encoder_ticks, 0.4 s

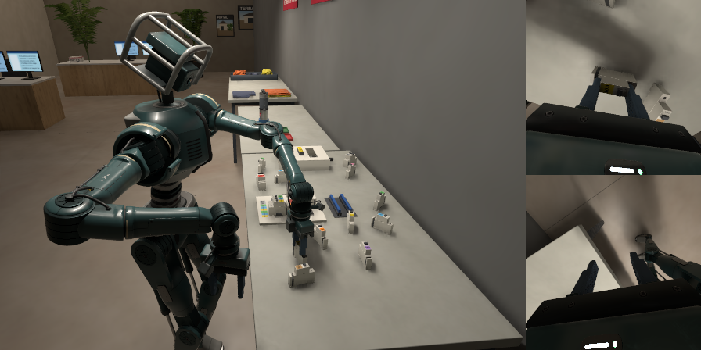R joints 108 91 -120 120 -96 81 -61, 330 -413 146, -1 -1 -100, -100 0 1, 58. L joints 83 -10 -111 56 -85 70 95, 485 -91 60, 0 0 -100, 50 -87 0, 43. Torso joints 486. Base. Camera 534 -1012 752, -17 89 -42, 98 18 0
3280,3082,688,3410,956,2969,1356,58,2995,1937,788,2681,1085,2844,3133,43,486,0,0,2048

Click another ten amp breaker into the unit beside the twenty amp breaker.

3280,3082,688,3411,956,2970,1356,58,3070,1994,821,2793,1106,2886,3129,32,486,0,0,2048
